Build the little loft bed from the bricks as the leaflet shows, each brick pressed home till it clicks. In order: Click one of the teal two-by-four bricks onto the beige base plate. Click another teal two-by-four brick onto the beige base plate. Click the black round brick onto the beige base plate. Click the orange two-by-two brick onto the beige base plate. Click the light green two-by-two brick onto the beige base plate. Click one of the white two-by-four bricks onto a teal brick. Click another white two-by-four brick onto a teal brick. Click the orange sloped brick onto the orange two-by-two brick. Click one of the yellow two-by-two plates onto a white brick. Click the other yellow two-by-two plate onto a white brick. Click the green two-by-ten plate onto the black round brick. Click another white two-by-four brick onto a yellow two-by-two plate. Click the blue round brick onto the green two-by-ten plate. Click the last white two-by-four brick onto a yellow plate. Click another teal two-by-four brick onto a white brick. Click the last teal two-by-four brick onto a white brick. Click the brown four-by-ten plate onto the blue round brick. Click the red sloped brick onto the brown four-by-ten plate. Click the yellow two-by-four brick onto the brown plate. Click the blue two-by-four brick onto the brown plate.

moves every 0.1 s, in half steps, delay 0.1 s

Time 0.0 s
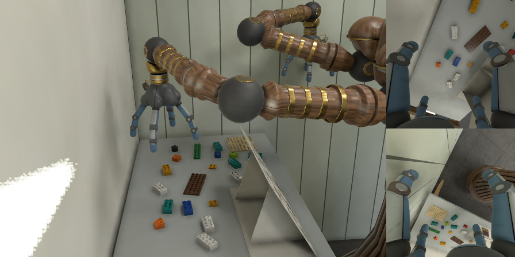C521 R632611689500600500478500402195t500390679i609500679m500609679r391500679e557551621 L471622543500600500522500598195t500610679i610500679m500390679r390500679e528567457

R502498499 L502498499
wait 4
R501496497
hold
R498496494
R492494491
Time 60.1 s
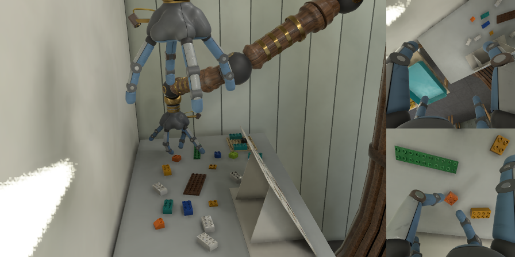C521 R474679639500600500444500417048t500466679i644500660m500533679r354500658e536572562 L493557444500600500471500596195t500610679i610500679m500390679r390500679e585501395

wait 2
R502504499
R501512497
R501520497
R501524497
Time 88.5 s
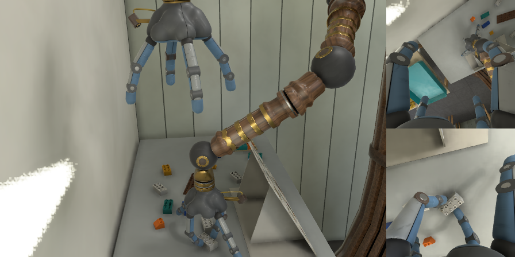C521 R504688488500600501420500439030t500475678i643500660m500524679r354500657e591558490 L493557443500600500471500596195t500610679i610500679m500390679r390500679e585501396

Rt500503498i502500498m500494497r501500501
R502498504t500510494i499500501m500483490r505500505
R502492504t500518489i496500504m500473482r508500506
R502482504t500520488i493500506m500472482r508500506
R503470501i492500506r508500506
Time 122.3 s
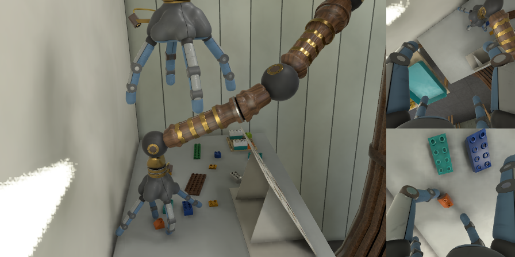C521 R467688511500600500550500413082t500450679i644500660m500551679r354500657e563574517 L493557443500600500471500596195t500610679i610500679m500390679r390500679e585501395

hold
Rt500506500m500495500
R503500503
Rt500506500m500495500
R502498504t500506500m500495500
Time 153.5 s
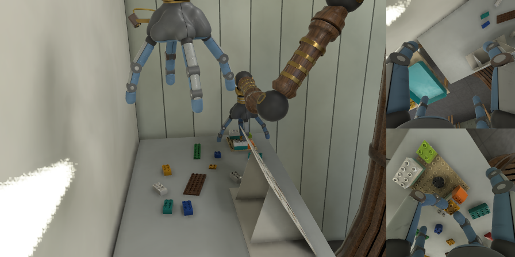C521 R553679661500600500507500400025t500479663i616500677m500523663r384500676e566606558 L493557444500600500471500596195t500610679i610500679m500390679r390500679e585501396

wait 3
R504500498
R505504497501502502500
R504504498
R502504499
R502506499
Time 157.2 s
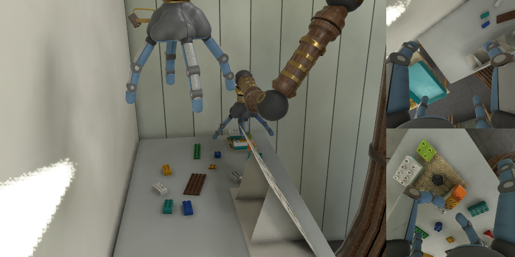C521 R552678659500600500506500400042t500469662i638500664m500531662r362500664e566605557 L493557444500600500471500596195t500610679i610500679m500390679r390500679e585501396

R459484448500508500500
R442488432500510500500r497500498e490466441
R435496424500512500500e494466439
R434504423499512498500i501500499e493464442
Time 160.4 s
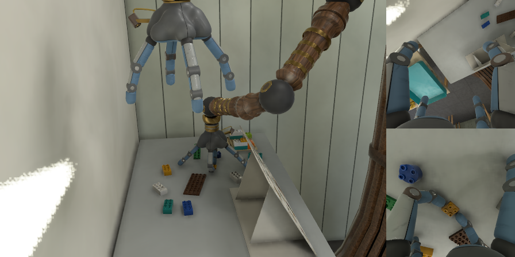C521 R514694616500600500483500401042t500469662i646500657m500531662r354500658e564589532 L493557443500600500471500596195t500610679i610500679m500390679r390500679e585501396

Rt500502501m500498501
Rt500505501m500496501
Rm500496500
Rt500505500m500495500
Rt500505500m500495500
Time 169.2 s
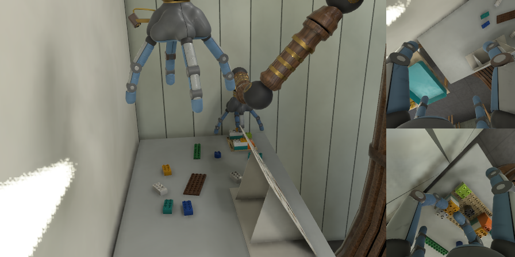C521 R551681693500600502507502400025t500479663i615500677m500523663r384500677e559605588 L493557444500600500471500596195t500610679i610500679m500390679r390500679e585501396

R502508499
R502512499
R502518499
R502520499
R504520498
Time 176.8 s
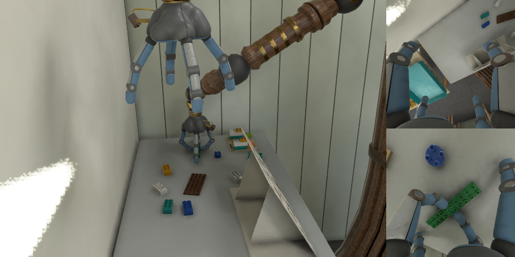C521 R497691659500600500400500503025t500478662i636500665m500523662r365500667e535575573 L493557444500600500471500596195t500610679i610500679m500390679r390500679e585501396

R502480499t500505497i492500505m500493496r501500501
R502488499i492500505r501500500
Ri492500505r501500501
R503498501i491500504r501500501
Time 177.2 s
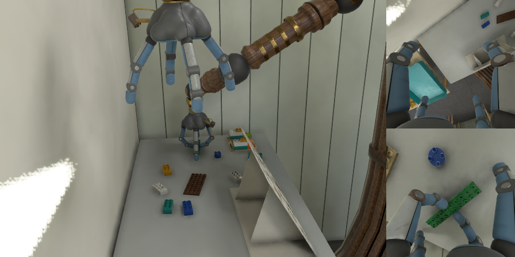C521 R497688658500600500400500503025t500478663i627500671m500523662r369500670e535575571 L493557444500600500471500596195t500610679i610500679m500390679r390500679e585501396

Ri492500504r505500503
Rr502500501
hold
R502494499t500508494i502500499m500488492r493500495
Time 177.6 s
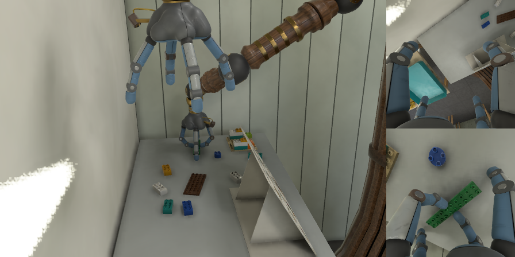C521 R497688659500600500400500503025t500478663i617500676m500523662r376500674e535575571 L493557444500600500471500596195t500610679i610500679m500390679r390500679e585501396

R502490499t500509494i504500498m500486492r492500495
R504486498i505500498m500486491r491500494
R504486500t500510493m500485490
R507486501t500511492m500484489r496500497
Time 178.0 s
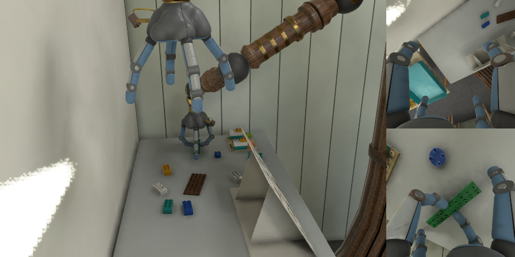C521 R498687658500600500400500503025t500478663i620500675m500522663r372500672e535574571 L493557444500600500471500596195t500610679i610500679m500390679r390500679e585501396

R512484503t500512492i499500500m500483488
R528476509500498500500
R556468521500496500500t500512491i498500501m500481487r497500498
R579466528500496500500
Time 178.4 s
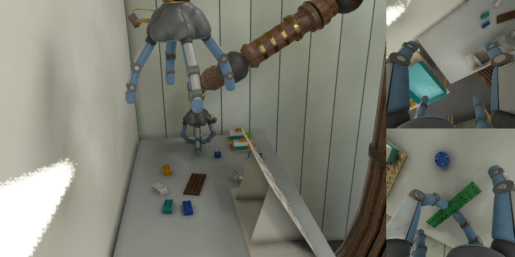C521 R500683660500600500400500502025t500478663i620500675m500523663r372500672e534573569 L493557444500600500471500596195t500610679i610500679m500390679r390500679e585501396

R590470533500494500500t500513490i497500501m500480486r498500499e506510499
R595474535500494500500e509516505
R596480537499494498500i497500501e508518514
R596488537499494498500
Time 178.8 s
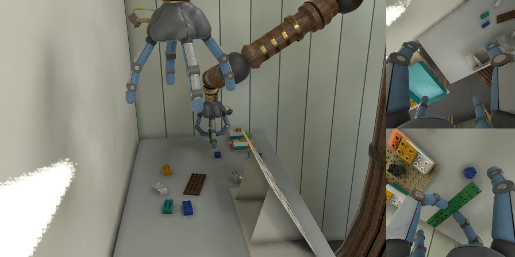C521 R519676667500600500400500498025t500478663i617500676m500523663r370500671e535574569 L493556444500600500471500596195t500610679i610500679m500390679r390500679e585501396

R598496536500494500500
R586504529500496500500
R561508518
R535510508501498497500e511518506
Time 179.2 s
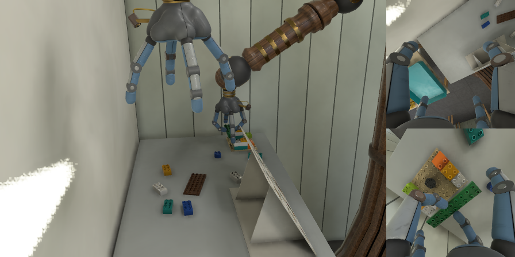C521 R539676674500600500400500493025t500478663i616500676m500523663r370500670e537578574 L493557444500600500471500596195t500610679i610500679m500390679r390500679e585501396

R517508503e511516499
R506504499
R502502499
R502502499
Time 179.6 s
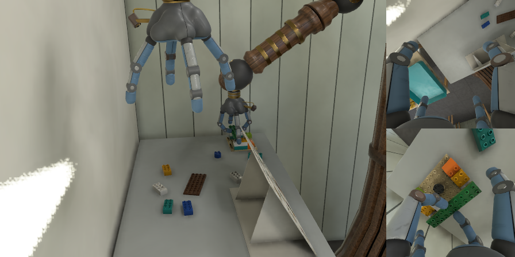C521 R544678676501600500400501492025t500478663i616500676m500523663r370500670e538581575 L493557444500600500471500596195t500610679i610500679m500390679r390500679e585501396

hold
R504500498
hold
hold
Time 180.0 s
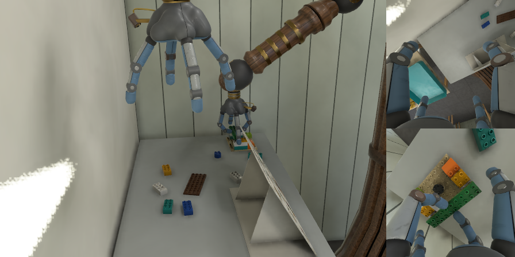C521 R544678676501600500400501493025t500478663i616500676m500523663r370500670e539581575 L493557444500600500471500596195t500610679i610500679m500390679r390500679e585501396

hold
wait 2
R503502501499500503500
R503506501
R503508501501502502500
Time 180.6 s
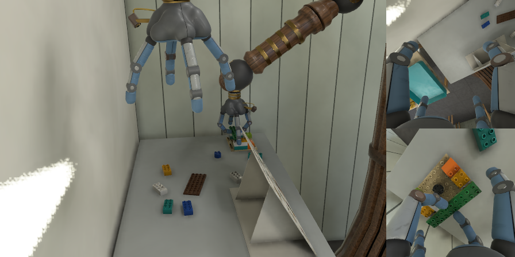C521 R544679676500600500400500493025t500478663i616500676m500523663r370500670e539581576 L493557444500600500471500596195t500610679i610500679m500390679r390500679e585501396

R503510501
R504510498
R504506498
R502502499
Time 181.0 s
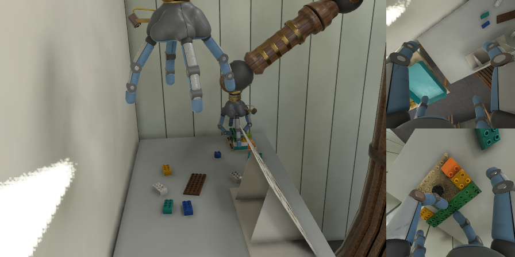C521 R544681676499600501400499493025t500478663i616500676m500523663r370500670e539582576 L493557444500600500471500596195t500610679i610500679m500390679r390500679e585501396

R502502499
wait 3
R502502499
hold
hold
R502508499
R502514499
R502518499
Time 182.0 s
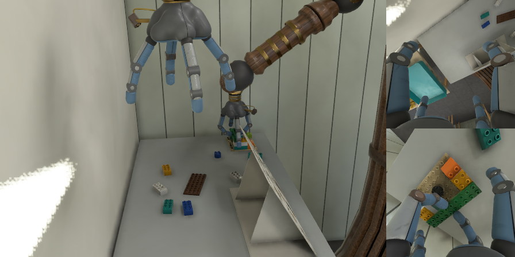C521 R544682676499600501400499493025t500478662i616500676m500523663r370500670e539582576 L493557444500600500471500596195t500610679i610500679m500390679r390500679e585501396

R502524499
R502528499
R502528499
hold
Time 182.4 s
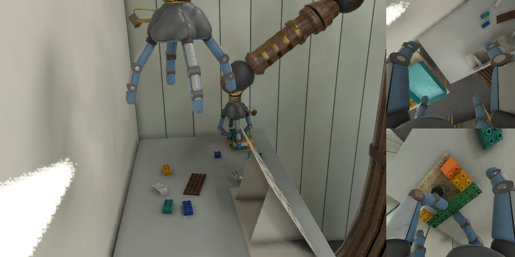C521 R544683676499600501400499493026t500478661i616500676m500523661r370500670e540583577 L493557443500600500471500596195t500610679i610500679m500390679r390500679e585501396

hold
hold
R502514499t500507497m500489495
R502504499t500500501m500499500
R502502499t500499500m500501500
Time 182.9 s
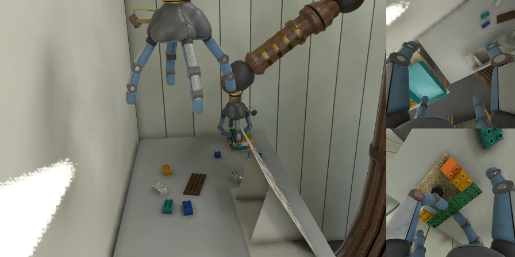C521 R544683676499600501400499493026t500478661i616500676m500523661r370500670e539583577 L493557443500600500471500596195t500610679i610500679m500390679r390500679e585502396

R502500499t500498500m500502500
R502492499t500497500m500503500
R502484499t500496500m500503500
R502474499t500495501i512500494m500505501r493500495e497496495
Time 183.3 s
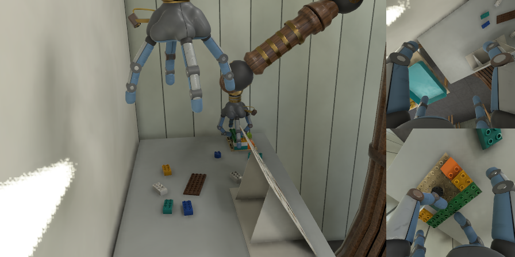C521 R544682676499600501400499493030t500476661i616500676m500525661r370500670e539582577 L493557444500600500471500596195t500610679i610500679m500390679r390500679e585501396

R503470497t500495501i517500491r492500494
R503470492499500498500t500496501i517500490m500504501r489500491
R500472491t500498501i516500489m500502501r491500492
R501472497t500499501i513500490r491500492
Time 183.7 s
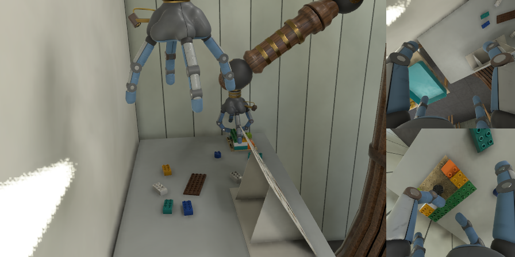C521 R544676675500600500400500493041t500470662i633500667m500530662r363500665e538580575 L493556444500600500471500596195t500610679i610500679m500390679r390500679e585501396

R501470502i509500493
R503462505i505500496r493500494
R503458505m500501500r494500494
R501472502i501500499r497500497e497494497
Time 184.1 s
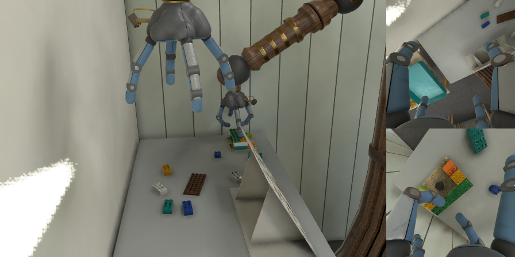C521 R544669675500600500400500493042t500469663i645500658m500531663r359500662e536577574 L493556444500600500471500596195t500610679i610500679m500390679r390500679e585501396

R503490501r495500496
Rr495500496
hold
Rr497500497
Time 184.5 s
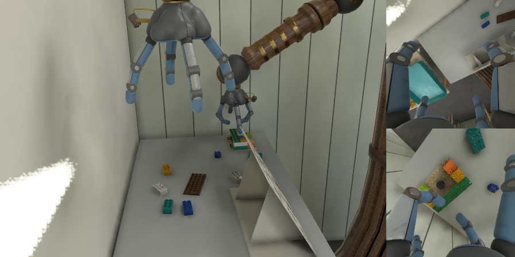C521 R544666676500600500400500493043t500469663i646500658m500531663r356500660e536576574 L493557444500600500471500596195t500610679i610500679m500390679r390500679e585501396

hold
hold
hold
R502500499
R503502501
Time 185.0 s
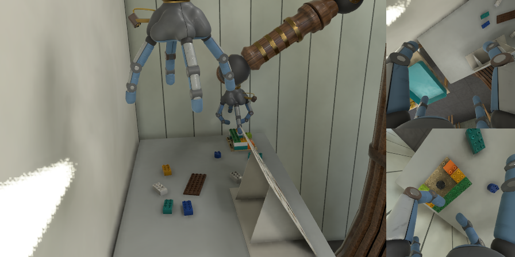C521 R544667676500600500400500493043t500469663i646500658m500531663r354500658e536576574 L493557444500600500471500596195t500610679i610500679m500390679r390500679e585501396

R503504501
R502504499
R502502499
R502500499
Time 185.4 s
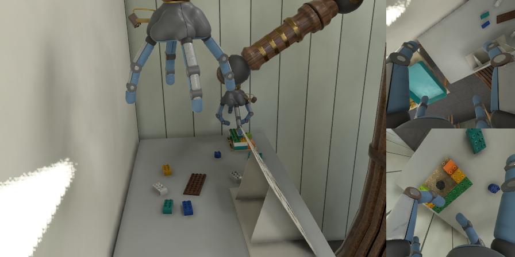C521 R544668676500600500400500493043t500469663i646500658m500531663r354500658e536577575 L493557444500600500471500596195t500610679i610500679m500390679r390500679e585501396

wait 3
Rt500496503m500503503
Rt500481512m500520513
Rt500456518m500548519
Rt500440513m500566512
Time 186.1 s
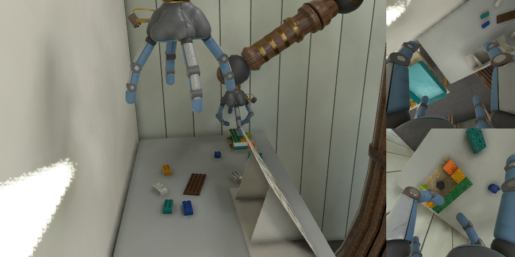C521 R544668676500600500400500493056t500462668i646500658m500537668r354500658e536577575 L493557444500600500471500596195t500610679i610500679m500390679r390500679e585501396

Rt500446503
Rt500468498m500531497
Rt500485497m500514497
Rt500493498
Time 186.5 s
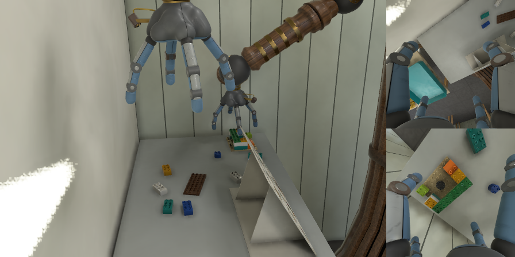C521 R544668676500600500400500493187t500396680i646500658m500602680r354500658e536577575 L493557444500600500471500596195t500610679i610500679m500390679r390500679e585501396

hold
hold
Rt500505500m500498500
Rt500514501m500493500
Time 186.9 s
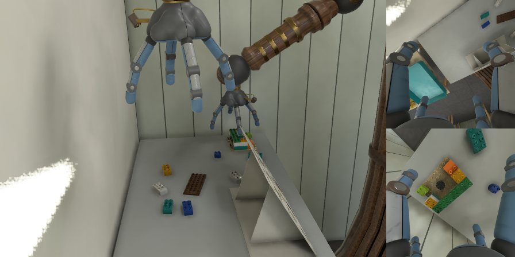C521 R544668676500600500400500493195t500389678i646500658m500609679r354500658e536577575 L493557444500600500471500596195t500610679i610500679m500390679r390500679e585501396

Rt500513500m500488500
Rt500510500m500489500
Rt500506500m500489500
Rt500504500m500489500
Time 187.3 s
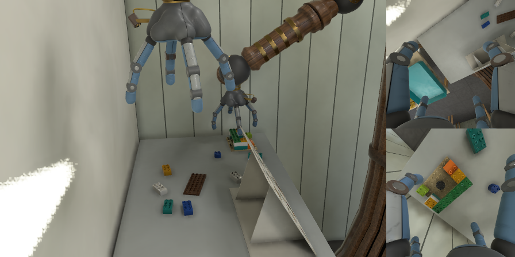C521 R544668676500600500400500493173t500404679i646500658m500597679r354500658e536577575 L493557444500600500471500596195t500610679i610500679m500390679r390500679e585501396

Rt500504500m500489500
Rt500506500m500489500
Rt500508500m500489500
Rt500508500m500489500
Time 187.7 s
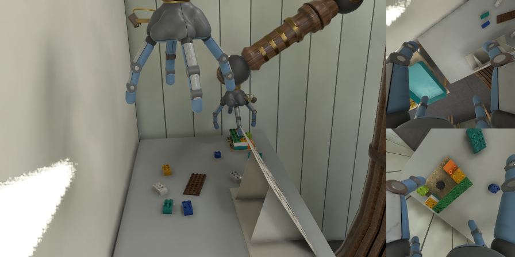C521 R544668676500600500400500493154t500410679i646500658m500584679r354500658e536577575 L493557444500600500471500596195t500610679i610500679m500390679r390500679e585501396

Rt500508500m500489500
Rt500508500m500488500
Rt500508500m500488500
Rt500508500m500488500
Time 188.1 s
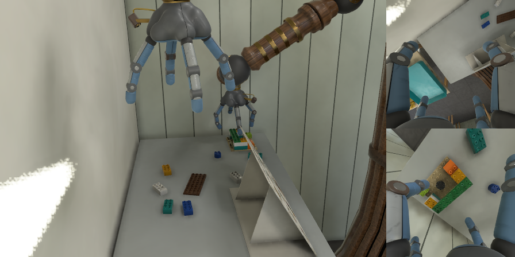C521 R544668676500600500400500493129t500421679i646500658m500570679r354500658e536577575 L493557444500600500471500596195t500610679i610500679m500390679r390500679e585501396

Rt500508500m500488500
Rt500510500m500488500
Rt500512500m500487500
Rt500512500m500487500
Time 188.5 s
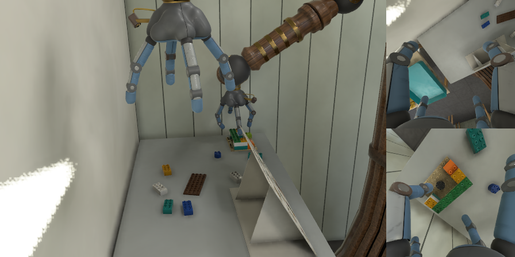C521 R544668676500600500400500493103t500432679i646500658m500555679r354500658e536577575 L493557444500600500471500596195t500610679i610500679m500390679r390500679e585501396

Rt500512500m500487500
Rt500513500m500487500
Rt500513500m500494500
Rt500513500m500494500
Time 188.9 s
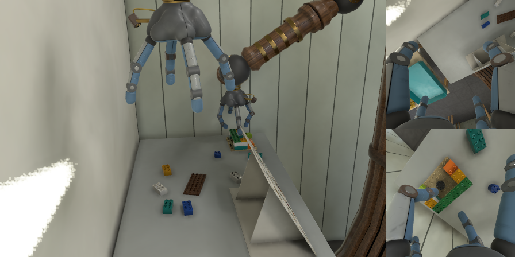C521 R544668676500600500400500493071t500448679i646500658m500539679r354500658e536577575 L493557444500600500471500596195t500610679i610500679m500390679r390500679e585501396

Rt500513500
Rt500504498i499500501m500492497r501500501
Rt500502499i501500500m500499499r499500500
Rt500503500
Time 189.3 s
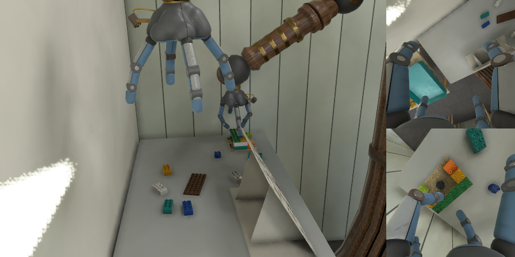C521 R544668676500600500400500493050t500463679i646500658m500533679r354500658e536577575 L493557444500600500471500596195t500610679i610500679m500390679r390500679e585501396

hold
hold
hold
R502496499
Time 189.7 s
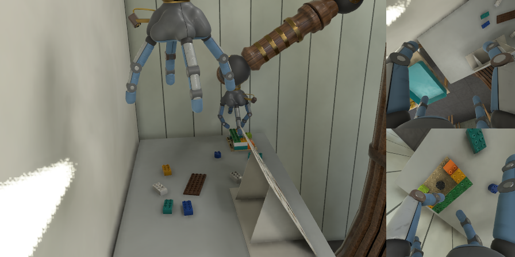C521 R544668676500600500400500493048t500466679i645500658m500533678r355500658e536577575 L493557444500600500471500596195t500610679i610500679m500390679r390500679e585501396

R502494499
R500492496
R497492493500498500500
R484490479500496500500
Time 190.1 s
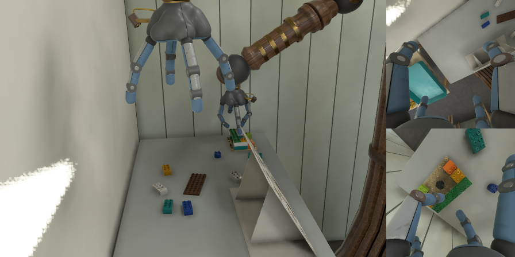C521 R544667675500600500400500493047t500466679i645500658m500533678r355500658e536576574 L493557444500600500471500596195t500610679i610500679m500390679r390500679e585501396

R468488460500494500500
R450492439500492500500
R438496427500490500500e511486427
R432500419500490500500e516490424
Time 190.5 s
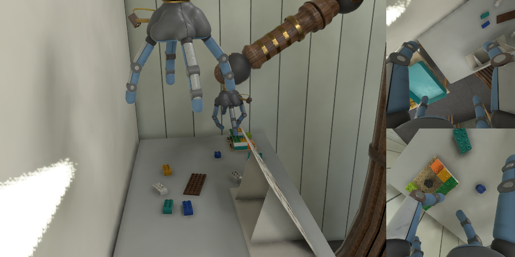C521 R535665665500600500401500488047t500466679i645500658m500533678r355500658e535574566 L493557444500600500471500596195t500610679i610500679m500390679r390500679e585501396

R434504418500488500500
R434504418500486500500
R434504418500486500500
R436506417498486501500e518488443
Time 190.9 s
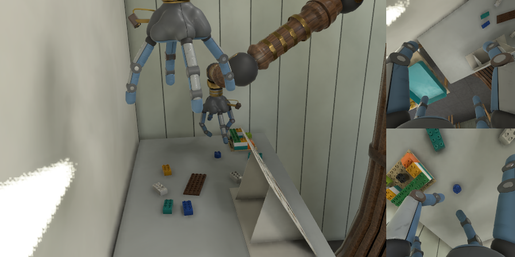C521 R520666647500600501402501479047t500466679i645500658m500533678r355500658e539571550 L493557444500600500471500596195t500610679i610500679m500390679r390500679e585501396

R436508417498486501500e521492449
R436508417500484500500e520492453
R436506417500484500500e518490459
R436508417498484501500e516492464
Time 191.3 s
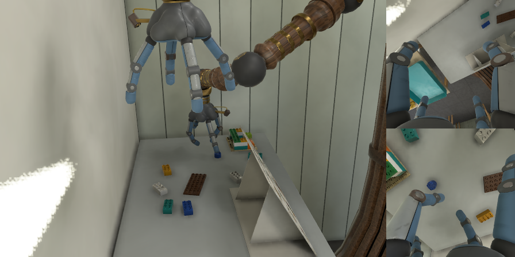C521 R505668629501600501405501467047t500466679i645500658m500533678r355500658e543568538 L493557444500600500471500596195t500610679i610500679m500390679r390500679e585501396

R437510416498484501500e516494468
R437510416499484503500e514494474
R436510417499484503500e512494479
R438510418500486500500e509498485
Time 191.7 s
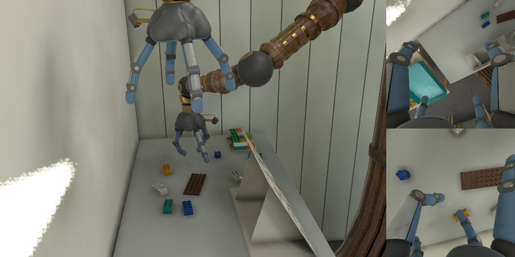C521 R490671610500600501410500456047t500466679i645500658m500533678r355500658e547566530 L493557443500600500471500596195t500610679i610500679m500390679r390500679e585501396

R438510418500486500500e507502490
R438510418499484503500
R437512416499484503500
R438512418498486501500
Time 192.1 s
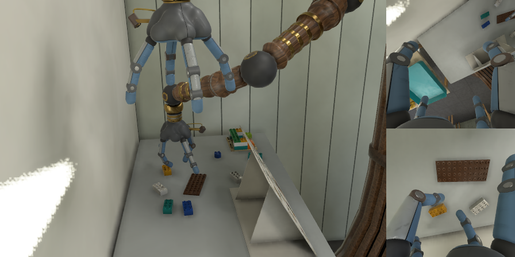C521 R476673591500600501416501446047t500466679i645500658m500533678r355500658e549566527 L493557443500600500471500596195t500610679i610500679m500390679r390500679e585501395

R437512421498486501500
R445516428501488502500
R455518441501490502500
R473514466
